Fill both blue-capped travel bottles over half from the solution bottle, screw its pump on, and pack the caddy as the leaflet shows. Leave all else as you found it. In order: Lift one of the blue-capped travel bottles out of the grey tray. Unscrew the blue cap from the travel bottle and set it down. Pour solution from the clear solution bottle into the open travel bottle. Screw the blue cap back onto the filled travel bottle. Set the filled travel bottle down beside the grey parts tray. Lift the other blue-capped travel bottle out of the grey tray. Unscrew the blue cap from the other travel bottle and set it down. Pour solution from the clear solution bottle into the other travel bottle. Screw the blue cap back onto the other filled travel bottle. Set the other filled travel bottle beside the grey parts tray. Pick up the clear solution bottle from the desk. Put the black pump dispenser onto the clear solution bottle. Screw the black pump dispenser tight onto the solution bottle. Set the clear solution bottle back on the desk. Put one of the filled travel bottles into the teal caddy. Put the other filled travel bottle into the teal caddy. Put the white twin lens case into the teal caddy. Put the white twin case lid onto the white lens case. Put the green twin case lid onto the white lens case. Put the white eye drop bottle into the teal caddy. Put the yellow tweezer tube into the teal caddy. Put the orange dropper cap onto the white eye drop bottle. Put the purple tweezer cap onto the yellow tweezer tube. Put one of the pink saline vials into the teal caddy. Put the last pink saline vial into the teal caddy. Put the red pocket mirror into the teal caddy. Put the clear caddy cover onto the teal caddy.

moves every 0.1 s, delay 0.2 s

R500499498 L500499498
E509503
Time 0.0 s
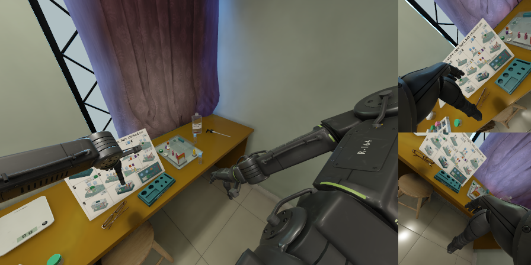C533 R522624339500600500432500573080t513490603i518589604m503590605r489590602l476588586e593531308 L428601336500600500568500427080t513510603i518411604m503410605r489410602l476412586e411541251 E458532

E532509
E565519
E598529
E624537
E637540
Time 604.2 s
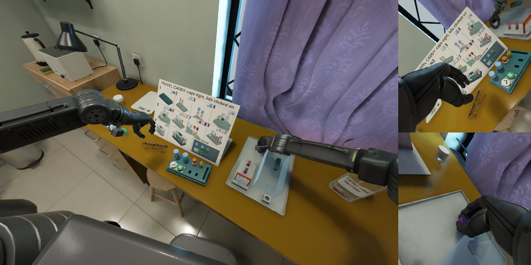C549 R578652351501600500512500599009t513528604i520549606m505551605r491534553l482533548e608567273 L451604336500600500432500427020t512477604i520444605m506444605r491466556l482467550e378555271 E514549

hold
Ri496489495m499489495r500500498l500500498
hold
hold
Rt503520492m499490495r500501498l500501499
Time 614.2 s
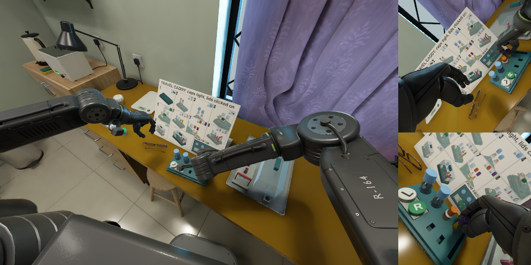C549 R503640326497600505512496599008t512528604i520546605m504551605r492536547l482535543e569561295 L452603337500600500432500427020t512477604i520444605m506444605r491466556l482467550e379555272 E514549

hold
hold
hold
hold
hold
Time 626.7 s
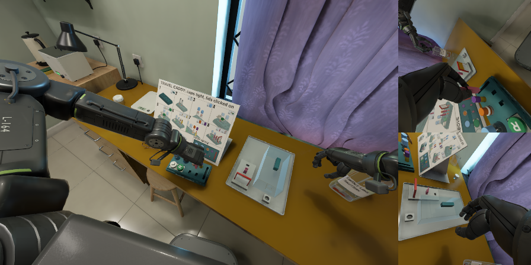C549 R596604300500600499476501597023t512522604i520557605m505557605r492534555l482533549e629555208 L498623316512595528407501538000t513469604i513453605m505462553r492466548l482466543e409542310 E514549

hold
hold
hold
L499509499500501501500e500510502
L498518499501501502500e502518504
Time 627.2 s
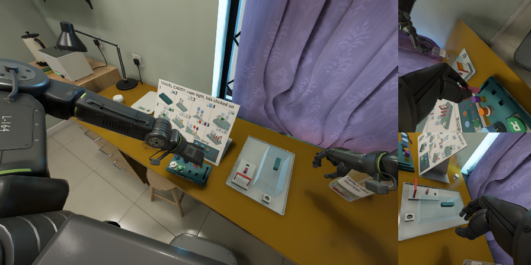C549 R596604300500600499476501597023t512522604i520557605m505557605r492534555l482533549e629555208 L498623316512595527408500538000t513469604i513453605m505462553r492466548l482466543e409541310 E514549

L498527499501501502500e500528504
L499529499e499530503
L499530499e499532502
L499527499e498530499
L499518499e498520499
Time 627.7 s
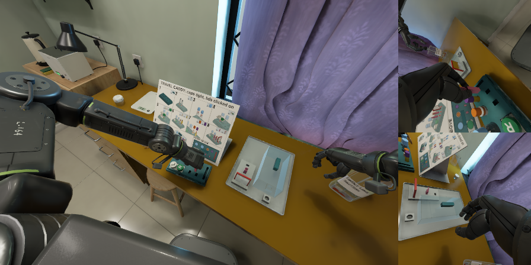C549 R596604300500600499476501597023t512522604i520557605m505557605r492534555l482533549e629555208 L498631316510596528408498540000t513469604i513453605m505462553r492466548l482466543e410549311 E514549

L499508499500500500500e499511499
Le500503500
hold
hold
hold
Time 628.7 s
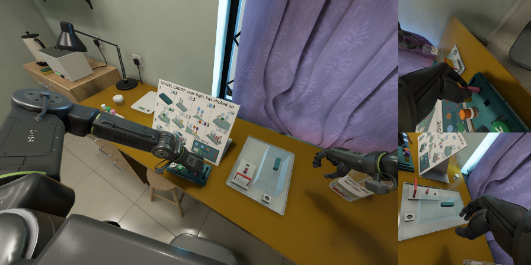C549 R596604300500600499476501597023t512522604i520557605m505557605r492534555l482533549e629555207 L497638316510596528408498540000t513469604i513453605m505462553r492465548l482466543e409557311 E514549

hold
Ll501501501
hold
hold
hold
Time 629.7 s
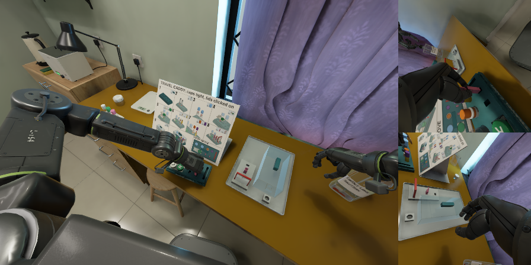C549 R596604300500600499476501597023t512522604i520557605m505557605r492534555l482533549e629555208 L497638316510596528408498540000t513469604i513453605m505462553r492465547l483468545e409557311 E514549

L501501500499498502500
L501503500
L500505499
L499506499
L499507499
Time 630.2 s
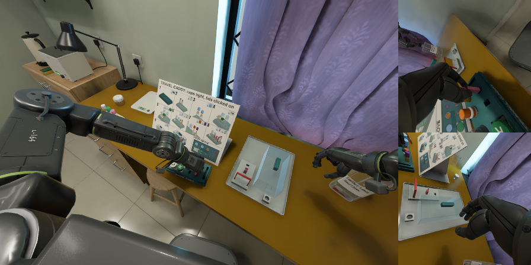C549 R596604300500600499476501597023t512522604i520557605m505557605r492534555l482533549e629555208 L498639317508596527408497538000t513469604i513453605m505462553r492465547l483468545e410558311 E514549

L499507499
L500506499
L500506499
L499506499
L499507499
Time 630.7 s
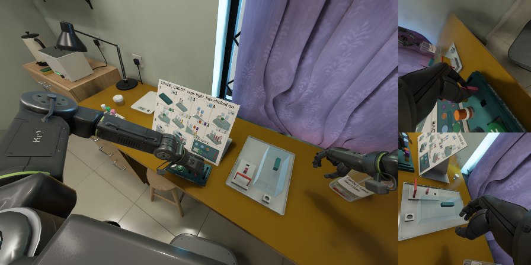C549 R596604300500600499476501597023t512522604i520557605m505557605r492534555l482533549e629555207 L498642317508596527408497538000t513469604i513453605m505462553r492465547l483468545e411560312 E514549

L499507499
L500506499
hold
hold
hold
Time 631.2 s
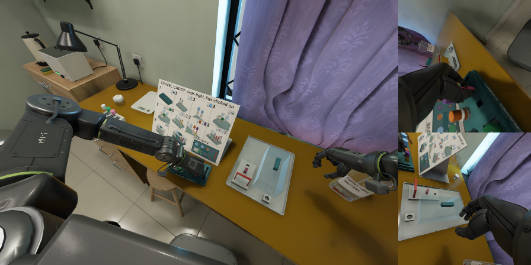C549 R596604300500600499476501597023t512522604i520557605m505557605r492534555l482533549e629555207 L498645317508596527408497538000t513469604i513454605m505462553r492465547l483468545e411562312 E514549

hold
hold
hold
Rt500499500i499501500
Rt500493502i499508502m500493496
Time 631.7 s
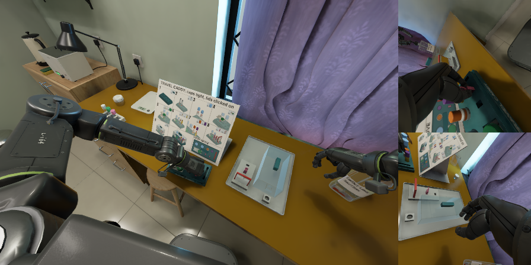C549 R596604300500600499476501597023t512522604i520557605m505557605r492534555l482533549e629555208 L498645317508596527408497538000t513469604i514454605m505462553r492465547l483468545e411562312 E514549

Rt500482502i497520502m499485484
Rt500474500i495526499m500480468
Rt500476497i495522496m501487466
Ri495513497m501495478
Rm500500489
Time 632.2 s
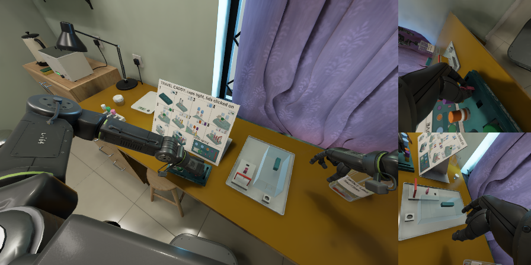C549 R596604300500600499476501597041t512505606i517576607m504541587r492534555l482533549e629555208 L498645317508596527408497538000t513469604i514454605m505462553r492465547l483468545e411562312 E514549

Rm500500496
hold
Ri500501500m500500499
hold
R493503502500497498500t500510501i500494501 Lt501494498i501507497l500500501
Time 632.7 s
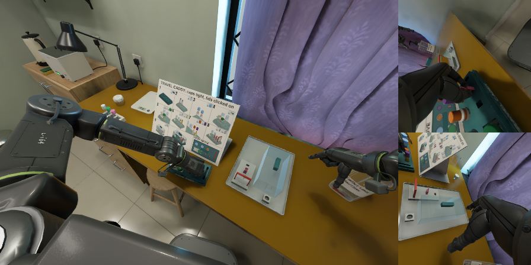C549 R596604300500600499476501597059t512490603i512588604m505536563r492534555l482533549e629555208 L498645317508596527408497538000t513469604i514454605m505462553r492465547l483468545e411562312 E514549

R483509507501492496500t500516501i500489501 Lt499500500i500501500l500500501
R471516513501486494500t500515501i500488501 Lt500501500i500499500l501500500
R459523518502481491500t500512500i500488500 Lt500501500i500498500l500500499
R451528521502477490500t500513500i500488500 Lt501502500i500498500
R445531522503475489500t500513500i500488500 Lt501502500i500497500
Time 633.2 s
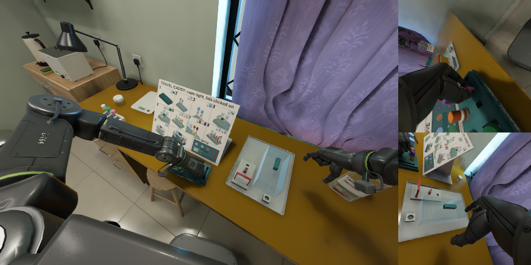C549 R592606302504600500468501595040t512504604i512578605m505536562r492534555l482533549e629553213 L498645317508596527408497538001t512471604i513452606m505462553r492465547l483468545e411562312 E514549

R443532523503473489500t500511500i500488500 Lt500502500
R442533523503473489500t501503499i501494499 Lt500501500i499497500m500500503r500501503l501500501
R444532523503473489500t502522493i503477493m500500498r500500498l501500499 L499492499m500501506l500499503
R447530521503475489500t500501500i500497500m500501500r499500500l500499501 L499478499m500501503r500501506l500499503
R456527518503479491500t501511497i501489497m500500499l500499500 L497463500499498500500m500502504l500500502
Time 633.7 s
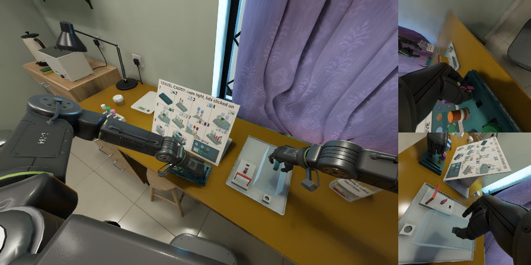C549 R569620312519598507436507576016t512520604i513560605m505536562r492534555l482533549e626548243 L498645316508596527408497538005t513473604i513449606m505462554r492465548l482468545e411562312 E514549

R468525512502485494500t503524489i504477489m500500498r500501498l500500498 L493452502498493500500m500501503l500500501
R481519507501491497500t500494502i499506502m500500501r500500501l501500500 L481450507496483499500m500501503r500500502l500500501
R491511503501495498500 L465456514493472499500m500500502l500500502
L452463521491464499500r500500502
Rl500500501 L445468524490459499500m500499501
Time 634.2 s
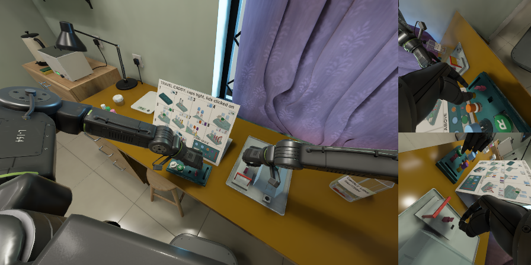C549 R552632320528595516418515555000t514535601i515544602m505537560r492534554l482533548e616553264 L495630318506596526405498530004t513473604i513447606m505464560r492466554l482468548e405554307 E514549

L443469525490458498500m500499501
L442470526490457497500
L443470526491458497500
L445471525492460496500
L451474521493465497500
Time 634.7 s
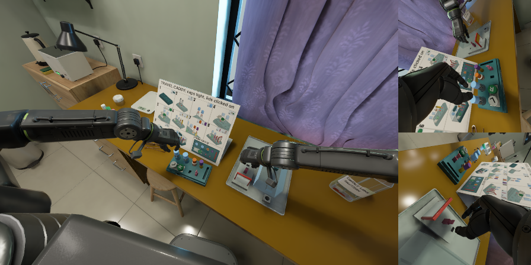C549 R552633320528594518417515554012t513522605i513556605m505537562r491533556l482533550e615553266 L472615328498599512404501472005t513473604i513447606m506464562r492466556l482468550e386553286 E514549

L460479517494471497500
L473486511496480498500
L486492506
L495497502499496500500
hold
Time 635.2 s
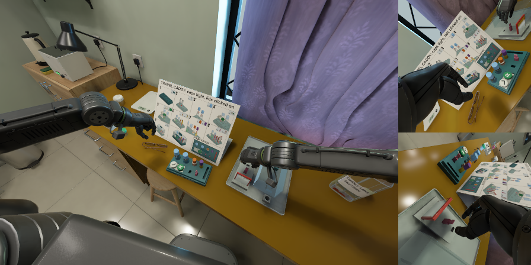C549 R552633320528594518417515554012t513522605i513557605m505537562r491533556l482533550e615553266 L452605336500600501429501429005t513473604i513447606m506464562r492466556l482468550e379555272 E514549

L500499499
hold
hold
hold
R502499499 L502499498
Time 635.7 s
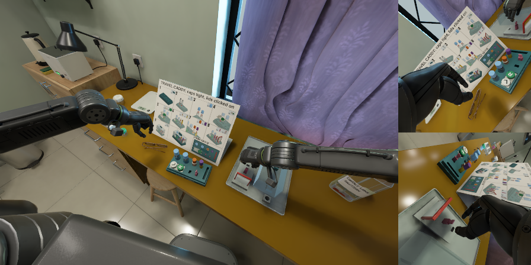C549 R552633320528594518417515554012t513522605i513557605m505537562r491533556l482533550e615553266 L451604337501600500432500427005t513473604i513447606m506464562r492466556l482468550e378555271 E514549

hold
hold
L501499499
R500500499
hold
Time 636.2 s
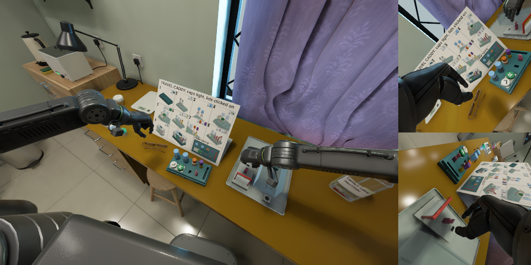C549 R552633320528594518417515554012t513522605i513557605m505537562r491533556l482533550e615553266 L451604337500600500432500427005t513473604i513447606m506464562r492466556l482468550e378555271 E514549

hold
hold
hold
R500501499
R500508498500501501500
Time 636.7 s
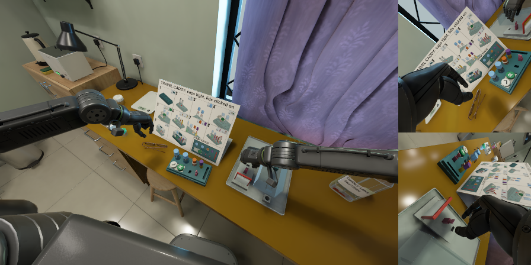C549 R552633320528594518417515554012t513522605i513557605m505537562r491533556l482533550e615553266 L451604337501600500432500427005t513473604i513447606m506464562r492466556l482468550e378555271 E514549

R500517498
R500522498
R501523499
R501522499
R500520498
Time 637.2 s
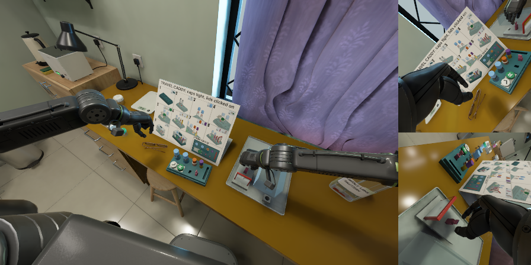C549 R552638320528595517418514555012t513522605i513557605m505537562r491533556l482533550e615557266 L451604337501600500432500427005t513473604i513447606m506464562r492466556l482468550e378555271 E514549

R500513498
hold
hold
hold
Rt500502500i500498500
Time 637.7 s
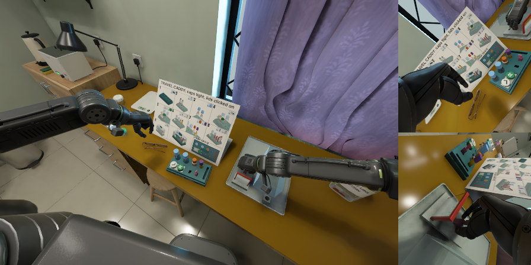C549 R552645320528595517418514555012t513522605i513557605m505537562r491533556l482533550e614562267 L451604337501600500432500427005t513473604i513447606m506464562r492466556l482468550e378555271 E514549

Rt500506500i500495500
Ri500495500
Rt499505500i500495500
Rt499505500i500494500
Rt500505500i500499500
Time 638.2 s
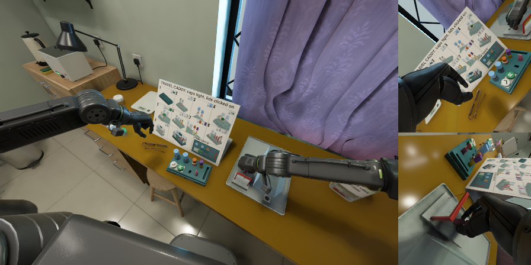C549 R552645320528595517418514555006t513526605i513553606m505537562r491533556l482533550e614562267 L451604337501600500432500427005t513473604i513447606m506464562r492466556l482468550e378555271 E514549

Rt501504498i501495498r500500499
Rt502509496i502490496m500500498r500500498l500500498
Rt502513495i503485495m500500497r500500497l501500498
R500500499i502487495l501500498
Rm500500497r500500498l501500498
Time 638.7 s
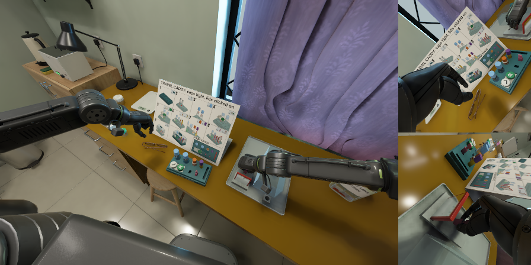C549 R552645320528595517418514555002t513528604i513550605m505537562r491533555l482533550e614562267 L451604337501600500432500427005t513473604i513447606m506464562r492466556l482468550e378555271 E514549

Rr500500498
Rm500500497r500500498l500500498
hold
Rm500500497r500500498l500500498
hold
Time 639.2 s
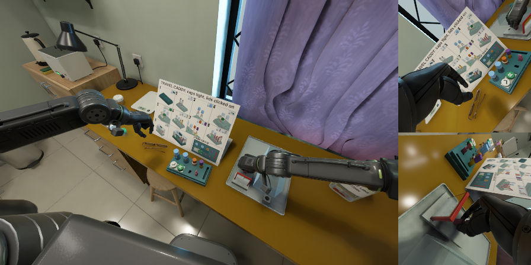C549 R552646320528595517418514555002t513529604i513549605m505537557r492533552l482533547e614562267 L451604337501600500432500427005t513473604i513447606m506464562r492466556l482468550e378555271 E514549

R501498499m500500498r500501498l500501498e499496502
R501486499e501486501
R499472499500497500500m500501498r500501498 L501498498501500501500
R486466498500486500500
R471468498500473500500
